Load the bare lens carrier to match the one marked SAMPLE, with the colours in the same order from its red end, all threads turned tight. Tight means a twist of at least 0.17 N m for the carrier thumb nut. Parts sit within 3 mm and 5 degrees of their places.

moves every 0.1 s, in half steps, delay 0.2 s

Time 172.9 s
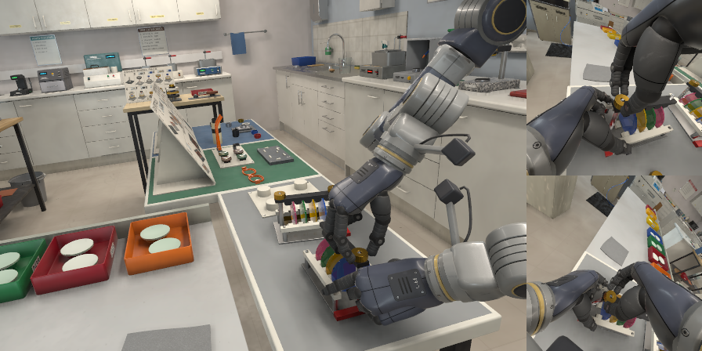C521 R531577368500600500403500476022t516526625i524564625m506564625r490542556l478542551e566555445 L531593369480564574597501526061t515505625i516402626m506455563r489457556l478458551e643571322

R502500501500404500500
R502500501500402500500r500500501l500499501
R501500503500402500500t500501501r500498502
R501498503500404500500m500501501r500499506l501498505
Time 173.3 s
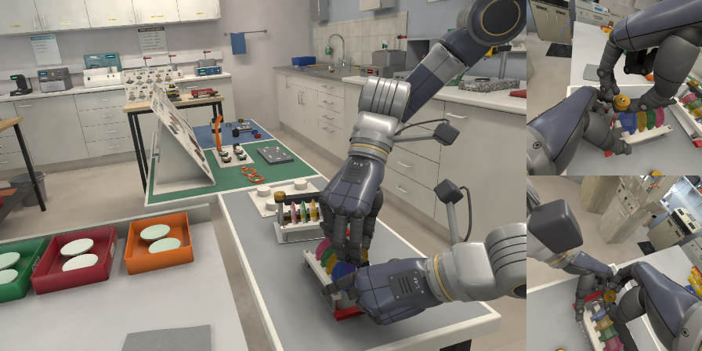C521 R531577368500600500452500412025t515526624i524566625m506566625r490542556l478542551e564551461 L531593369480565574597501526061t515505625i516402626m506455563r489457556l478458551e643571322

R502498501498406499500i500501501r500499504l501498505
R502498501498404499500r500500503l500499503
R502498501500404500500r500500502l501499503
R503498499501404498500l500500502
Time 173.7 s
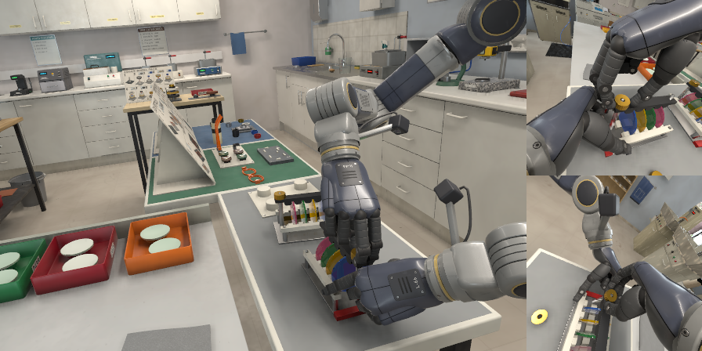C521 R531577368499600500513500401025t515527625i524567625m506567626r490540561l479539556e558545462 L531593369480565574597501526061t515505625i516402626m506455563r489457556l478458551e643571322

R503498499499406497500r500500502e457448428
R502498501498406499500r500500502l500500501
R502498501499412502500r500500502l500500502
R503496499500446500500r500500502
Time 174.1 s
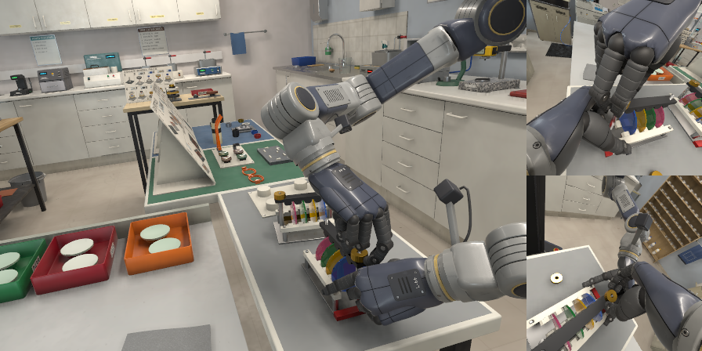C521 R531577368500600500582500442025t515527625i524567626m506567626r490540564l478539558e547532445 L531593369480565574597501526061t515505625i516402626m506455563r489457556l478458551e643571322

R502496501500482500500
R503498503
hold
Rt500505500i500494500m500495500
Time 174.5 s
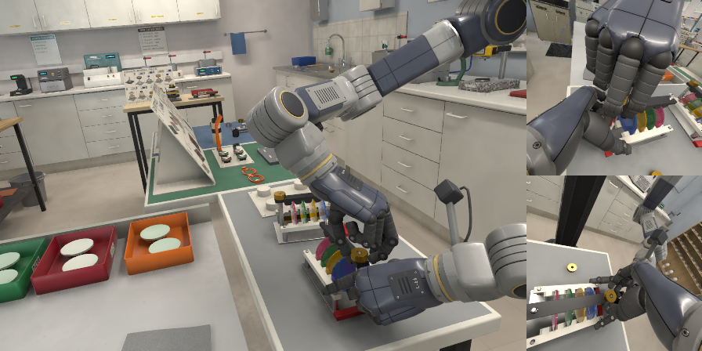C521 R531576368500600500593500464025t515527625i524567626m506567626r490540566l478539560e545529438 L531593369480564574597501526061t515505625i516402626m506455563r489457556l478458551e643571322

R502500501t500506500m500494500
Rt500501500i500494500
R502500501500502500500t500506498i499498499m500499499
R502500501500508500500t501512496i499496498m500497497r500500498l501501498
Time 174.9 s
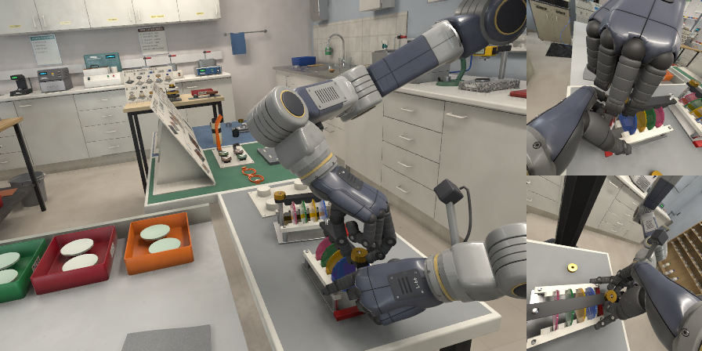C521 R531577368500600500593500464020t515528625i524563626m506563626r490540566l478539560e545529438 L531593369480564574597501526061t515505625i516402626m506455563r489457556l478458551e643571322

R502500501500542500500t501516495i499495498m500495497r500500497e507516539
R502500501500576500500t501516495m500494497l501501497
R502498501500590500500i498493498m500493498r500500497 Lt503466501
R502498501500594500500t503515496r500500497l500500498e536546574
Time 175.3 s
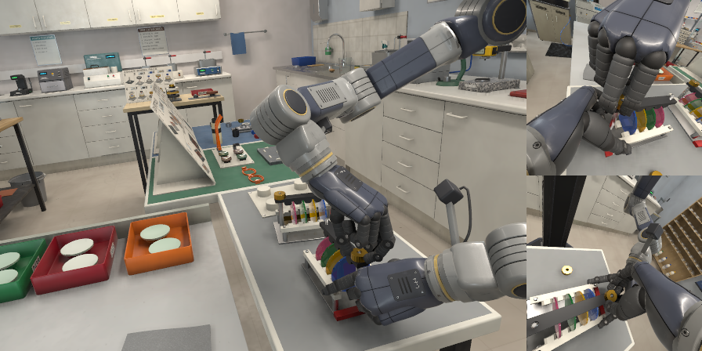C521 R531577368500600500577500437017t514530624i524562625m506563625r490540563l479540557e547533447 L531593369480564574597501526061t515505625i516402626m506455563r489457556l478458551e643570322

R500500500500594500500l500500498
R500500500500594500500r500500497l500500498
R500500500500594500500
R500500500500594500500i499492497r500501497l500501498
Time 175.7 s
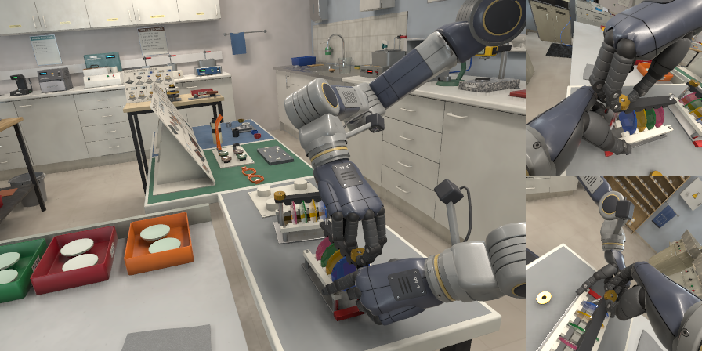C521 R531577368500600501516501401017t515530624i524562626m507563625r491540560l479540555e556543460 L531593369480565574597501526061t515504625i516402626m506455563r489457556l478458551e643571322

R500500500500596500500
R499500502500596500500e525530486
R499500502500594500500r499501499l500501498
R499500502500594500500
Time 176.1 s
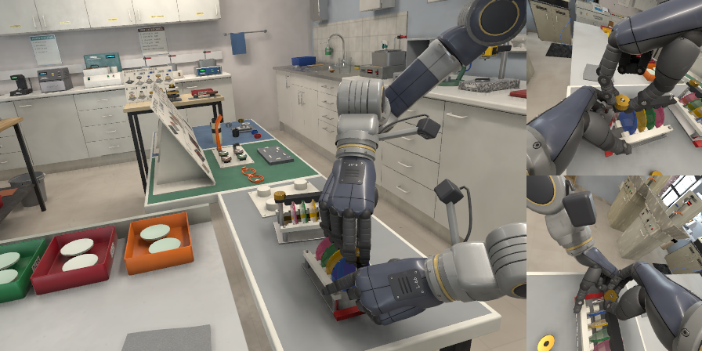C521 R531577368501600500454500411017t515530624i524562625m507562625r491541558l479541553e562549463 L531593369480565574597501526061t516505625i516402626m506455563r489457556l478458551e643571322

R499498502502596501500
R499498502502596501500r500501499e490504426
R499500504501594503500
R499498504501588503500
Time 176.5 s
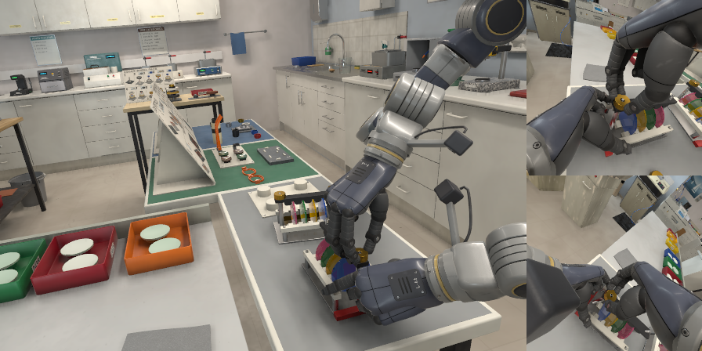C521 R531577368501600500404501473017t515530624i524562625m507562625r490542557l478542551e565555448 L531593369480564574597501525061t516505625i516402626m506455563r489457556l478458551e643571322

R499498504500554500500
R499498504500518500500
hold
hold
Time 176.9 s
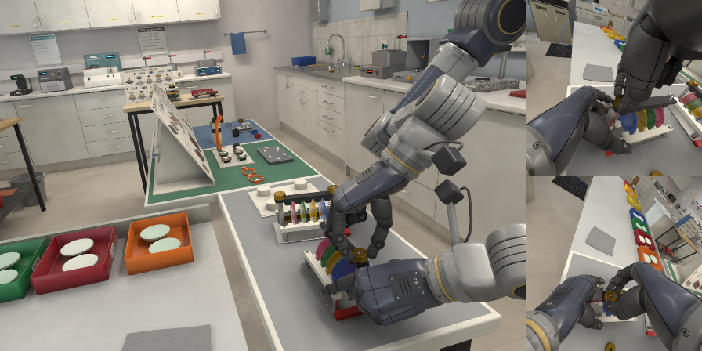C521 R531577368500600499401500514017t515530624i524562625m507562625r490542556l478542551e564554438 L531593369480564574597501525061t516504625i516402626m506455563r489457556l478458551e643571322

Rt500508498i499497499m500497499
R499498504500492500500t499500500i500499500m500500501
R499500504500458500500t500499500i500502500m500502500e497498542
R499500502500422500500t500498500i500503500m500503500
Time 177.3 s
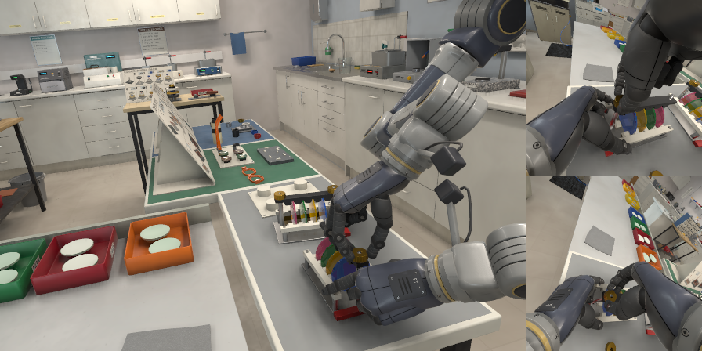C521 R531577368500600500401500513019t515528625i524562625m507562625r490542556l478542551e564554438 L531593369480564574597501525061t516504625i516402626m506455563r489457556l478458551e643571322

R501500503500406500500i500503500
R502500501500404500500m500502500e506496579
R504498500498402499500
R504496500498402499500
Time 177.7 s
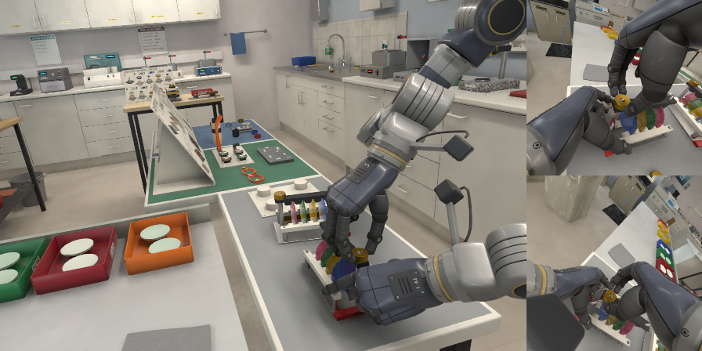C521 R531577368500600501413501451024t516526625i524565625m507565625r490542556l478542551e565554454 L531593369480565574597501526061t516504625i516402626m506455563r489457556l478458551e643571322

R503498499497404501500i500501500m500501500r500498502l500499501
R503498499497404501500r500499504
R504496500498404499500l501498505
R502496501496404499500r500500502
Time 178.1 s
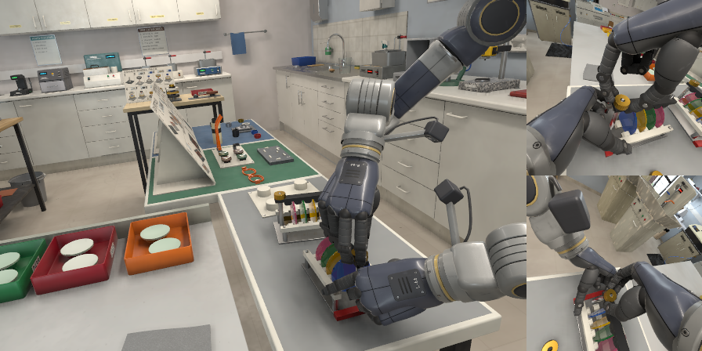C521 R531577368500600502468501405025t516526625i524566625m507566625r490541558l478541552e561548463 L531593369480565574597501526061t516505625i516402626m506455563r489457556l478458551e643571322

R498496499496404500500t496501499r500500502
R496496499496404500500t493502499r500500502l500500502
R496498499497404501500t490501499r500500502e455452443
R494498498497404501500r500500502 Lt501468500
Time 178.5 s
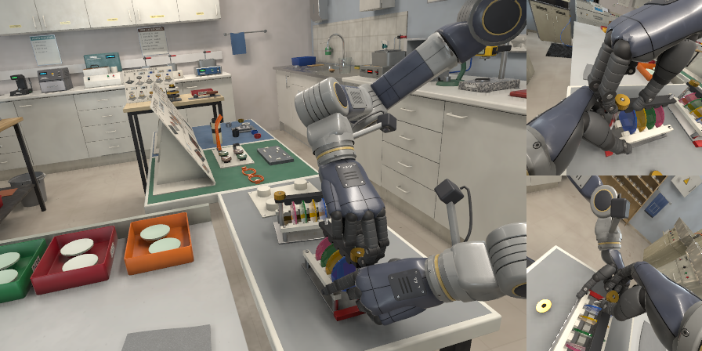C521 R532577368500600502531501405025t524526624i524566625m507566625r490541561l479540556e555541460 L531593369480564574597501526061t516504625i516401626m506455563r489457556l478458551e643571322

R493498497496404500500r500499501
R497498497496410499500t490498500r500499501l500500501
R503496499498444499500t499499501r500500502
Rt502500501
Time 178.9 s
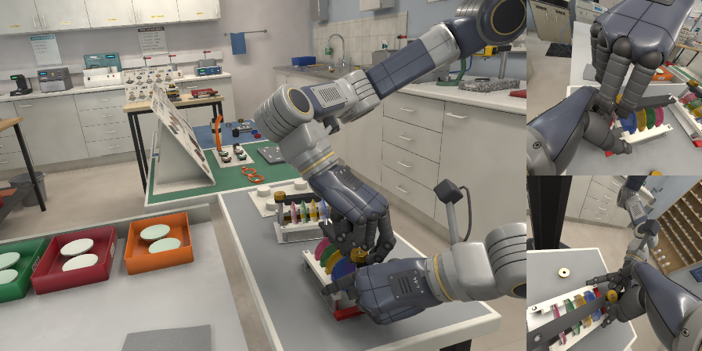C521 R531577368500600500590500456024t513527624i524566625m507566625r490540563l478540557e546529440 L531593369480564574597501526061t516505625i516402626m506455563r489457556l478458551e643571322

Rr500500501 Lt500466501
hold
Rt501502500i500497500m500496500r500500502l501499502
Ri500496500m500495500
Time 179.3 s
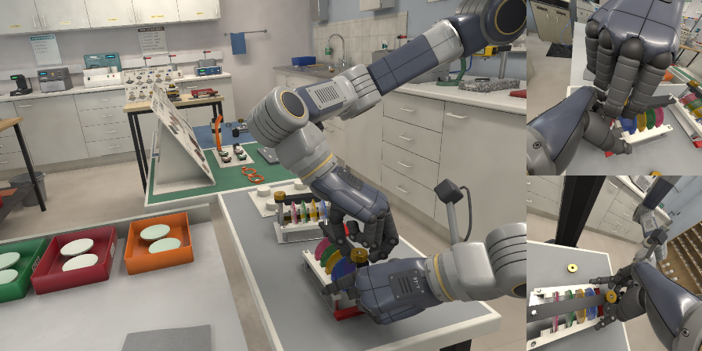C521 R531577368500600500593500464025t515526625i524566625m507566625r490540565l478540558e545528438 L531593369479564574597501526061t516505625i516402626m506455563r489457556l478458551e643571323

Ri500496500m500495500r500500501
Rt500503499i499500500m499500500
R502500501499508502500t501509498i499499500m499498499r500500499l500500499
R502500501499542502500t501515496i499496498m499495497r500500497l500500497e504514540
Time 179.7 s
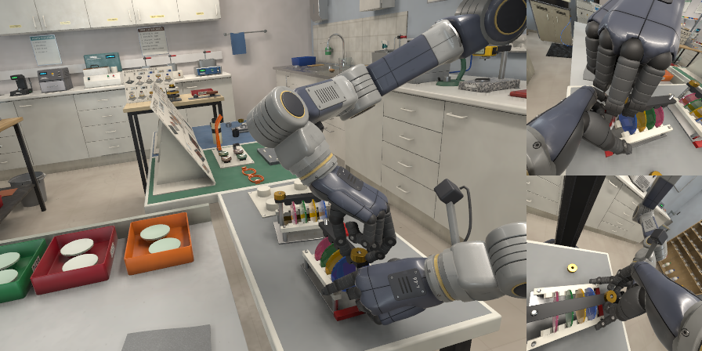C521 R531577368500600500593500463021t515527625i524562625m507563626r490540566l479539560e545528438 L531593369480564574597501526061t516504625i516401626m506455563r489457556l478458551e643571323

R502500501500576500500t502517495i499494498m500493497l501500497
R504498501498590499500i499494498r500500497
R502498501498594499500i499493499m500493498r500500497l501501497e534544575
R502498501498594499500t503515496i499493498
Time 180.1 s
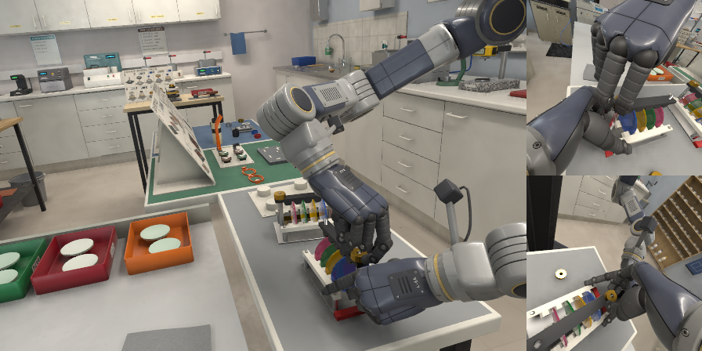C521 R531577368499600500565501424017t514530624i524562625m506562625r490540563l479539557e549535451 L531593369480564574597501526061t516505625i516402626m506455563r489457556l478458551e643571323

R503498499500594500500m500493497r500500497l500500498 Lt499466500
R503498499500594500500r500500497l500500498
R500498500500594500500
R500500500500594500500r500501497l500501498
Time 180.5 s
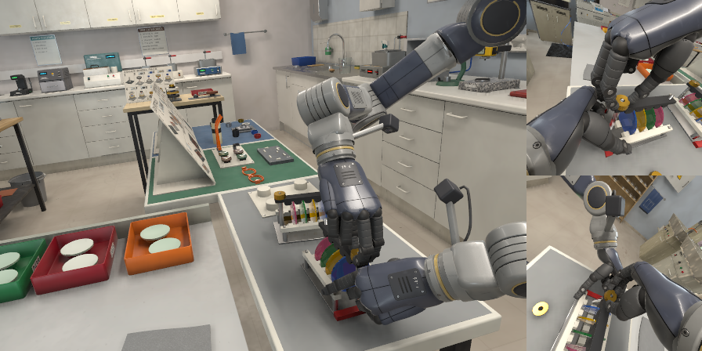C521 R531577368500600500498500400017t514530624i524562625m506562625r490540560l479539554e557543463 L531593369479564574597501526061t515504625i516401626m506455563r489457556l478458551e643571323

R500498500500594500500
R500498500500596500500
R500500500500596500500r499501499l500501499e508524450
R500498500500594500500
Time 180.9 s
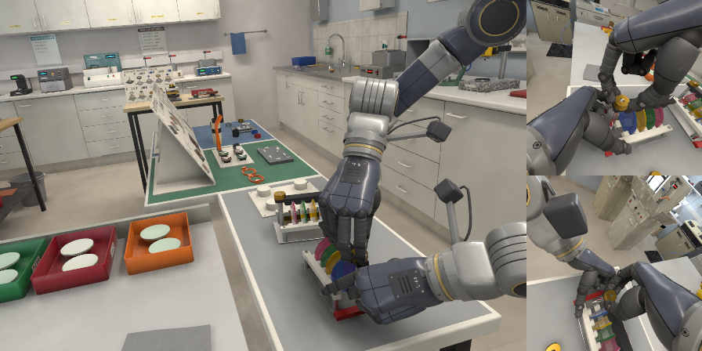C521 R531577368500600500439500420017t514530624i524562625m506562625r491541557l479540552e562549463 L531593369479564574597501526061t515504625i516401626m506455563r489457556l478458551e643571323

R499498502502594501500
R499500502502596501500t504515496r500501499l500501499e488498414
R499498502502590501500
R499498502502556501500
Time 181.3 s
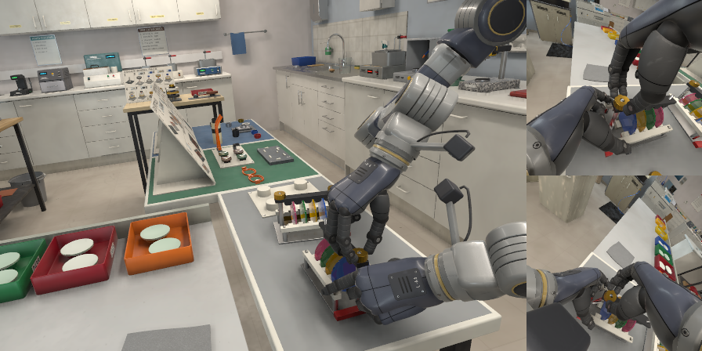C521 R531577368500600499402500480017t513530624i524562625m506562625r490542557l478541551e564554450 L531593369479564574597501526061t515504625i516401626m506455563r489457556l478458551e643571323

R501498503
R500498504503504499500t507516495r500501500
hold
Rt506512497i499496499m500495498
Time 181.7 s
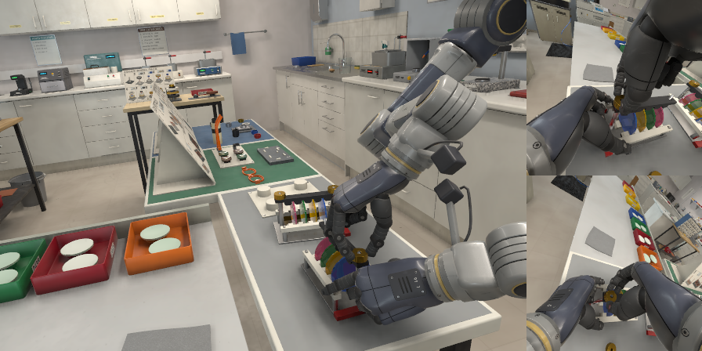C521 R531577368500600499401500514017t512530624i524561625m506562625r490542556l478542551e563553438 L531593369479564574597501526061t515504625i516401626m506455563r489457556l478458551e643571323

Rt502504499i500499499m500498499r500499500
Rt500499500i500501500m500501500
Rt500498500i500502500m500502500
R502498501500492500500t500497500i500503500m500504500
R502500501500462500500t500497500i500503500m500504500
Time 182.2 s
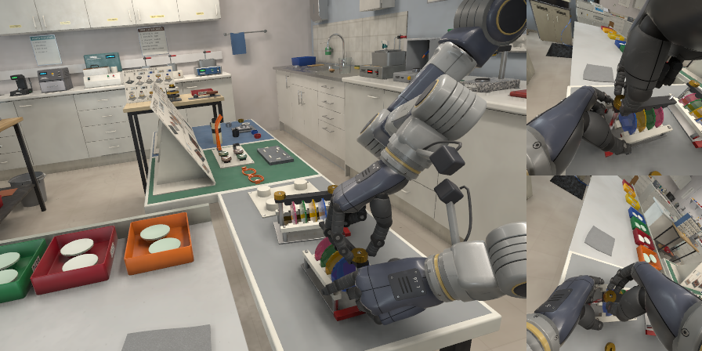C521 R531577368500600500401500515021t512527624i524563625m507563625r490542556l478542550e562553438 L531593369479564574597501526061t515504625i516401626m506455563r489457556l478458551e643571323

R502500501500430500500e503502565
R502500501500416500500t501499500i500502500m500502500r500499504l501498502
R502498501500414500500t502500500i500502500l501498505
R504498500500412500500t503500500r500499507l500499504e502486569
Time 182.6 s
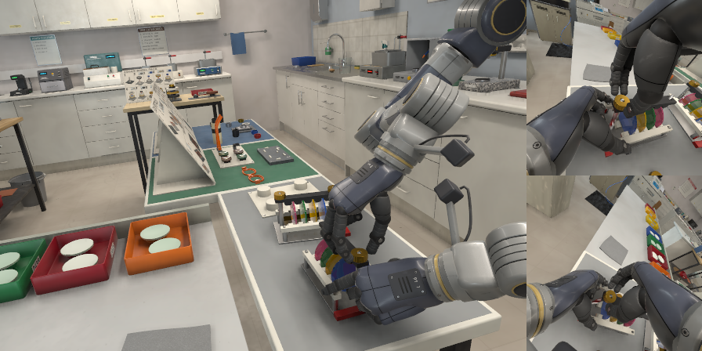C521 R531577368500600500405500470027t512525624i524566625m507567625r490542557l478541551e563553450 L531593369479564574597501526061t515504625i516401626m506455563r489457556l478458551e643571323

R503498499497418501500l499501504
R502498501497450501500r500499504l500499504
Rr500500502l501499504
Ri499501500r500500502
